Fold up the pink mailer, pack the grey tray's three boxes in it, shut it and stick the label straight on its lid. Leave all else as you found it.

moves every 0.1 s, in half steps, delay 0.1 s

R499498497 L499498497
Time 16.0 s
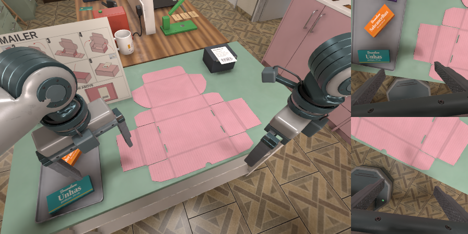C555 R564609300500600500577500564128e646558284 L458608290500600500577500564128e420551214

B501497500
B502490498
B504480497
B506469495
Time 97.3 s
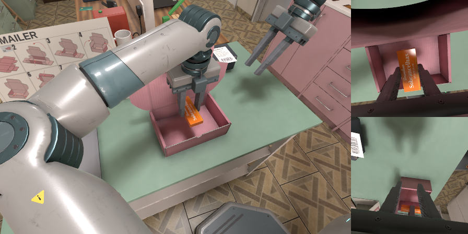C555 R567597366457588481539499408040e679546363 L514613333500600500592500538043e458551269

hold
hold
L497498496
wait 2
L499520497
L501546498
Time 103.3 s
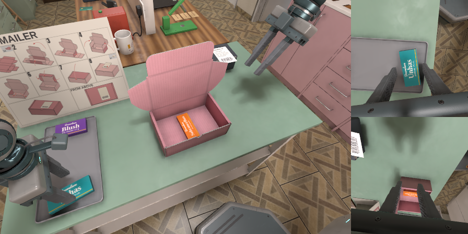C555 R567597366457588481539499408040e679546363 L430626276500600500552500415066e431568190

L486554488
L496560495
L501556498
L503536499
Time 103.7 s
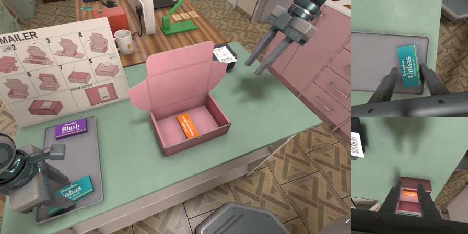C555 R567597366457588481539499408040e679546363 L427635274500600500552500415062e431571189

L501518498
hold
hold
hold
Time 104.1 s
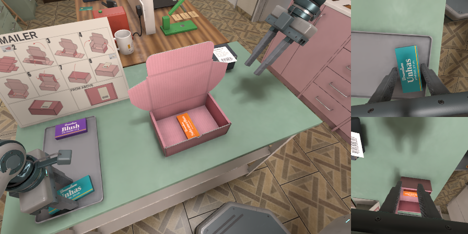C555 R567597365457588481539499408040e679546363 L427638274500600500552500415062e431572189

L501498498500500500480
hold
hold
hold
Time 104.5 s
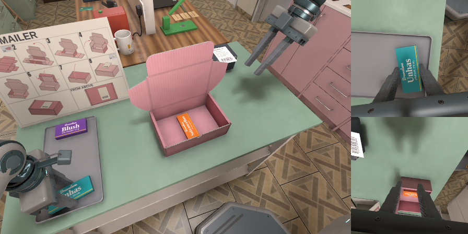C555 R567597365457588481539499408040e679546363 L427638274500600500552500415050e431572189

L503486499
L503464499e500484504
L508438511500502500490e498474520
L521418529500504500500e497468539
L544418553500508500500e496468562
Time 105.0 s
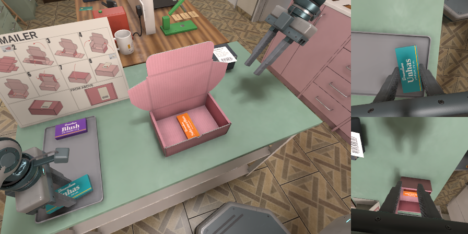C555 R567597365457588481539499408040e679546363 L428630276500600501552500414049e431569190

L568430576500510500500e497470585
L592450586500510500500e500472600
L608464586500510500500
L620472581500508500500
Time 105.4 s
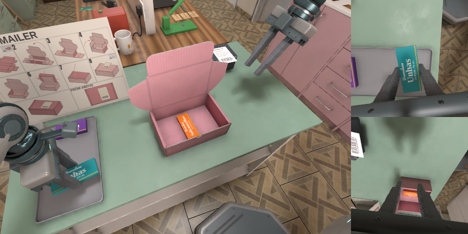C555 R567597366457588481539499408040e679546363 L438622287500600500547500412049e430564204

L625478576500506500500
L628482574500506500500
L627484571
L628484569501504498500e528480613
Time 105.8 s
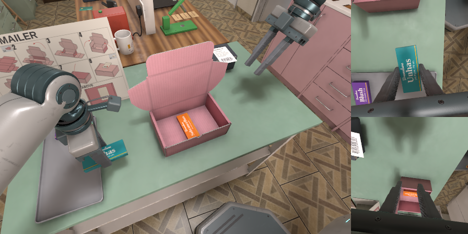C555 R567597366457588481539499408040e679546363 L458618299500600500544500410049e433562221

L629486568501504498500
L632486567501504498500
L632488567
L629486568501504498500
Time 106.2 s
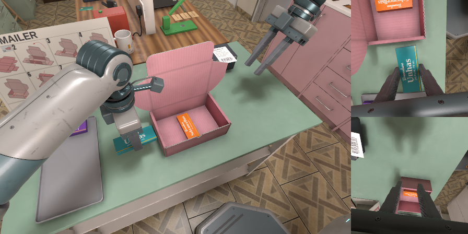C555 R567597366457588481539499408040e679546363 L479616311500600500542500409049e438559240

L629486568
L629486565501504498500e563482611
L627488564
L615490557502504501500
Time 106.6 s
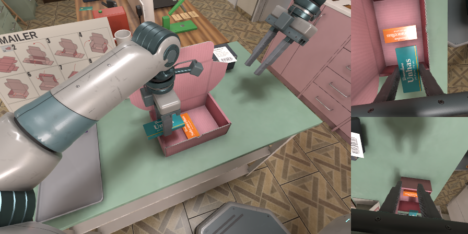C555 R567597366457588481539499408040e679546363 L499614322500600500541500409049e448556258

L599490549
L570492535
L540494519
hold
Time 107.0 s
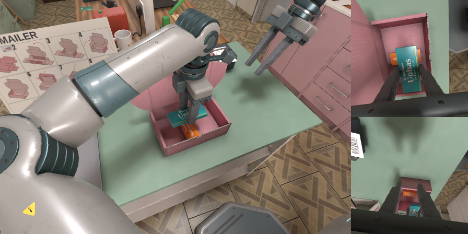C555 R567597366457588481539499408040e679546363 L515613330500600500539500408049e457554269

hold
hold
hold
hold
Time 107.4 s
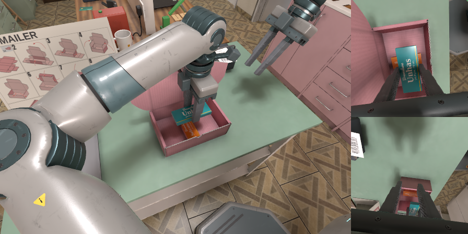C555 R567597366457588481539499408040e679546363 L516613331500600500539500408049e457555270

hold
hold
L497498496
hold
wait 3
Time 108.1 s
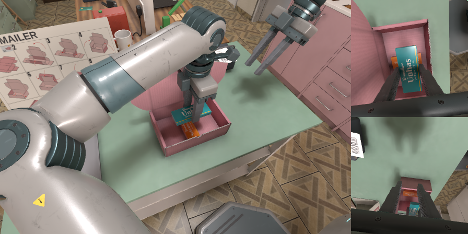C555 R567597366457588481539499408040e680546363 L516613330500600500539500408049e457555269

L500518496
L500538496
L500564496
L501576498e495542502
L501578498
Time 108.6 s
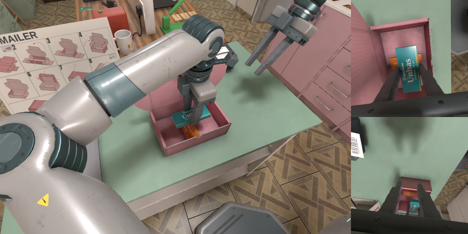C555 R567597366457588481539499408040e680546363 L516619330500600500539500408049e456560270

L502572496
L502558496
L500544496
L499526497
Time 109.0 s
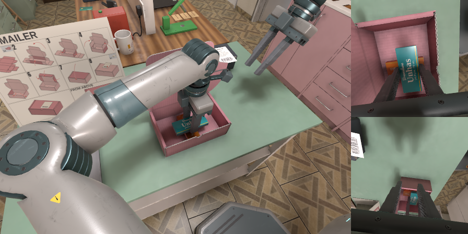C555 R567597366457588481539499408040e680546363 L516631330500600500539500408049e456565270

L499512497500500500519
hold
hold
hold
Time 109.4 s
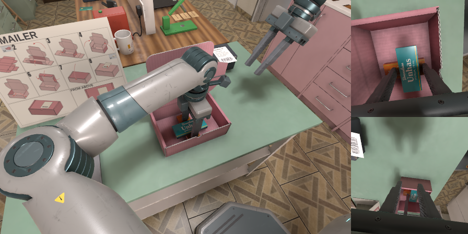C555 R567597366457588481539499408040e680546363 L516634330500600500539500408068e456566270

L499494497
L499476497
L499450497
L497414496
L492390489
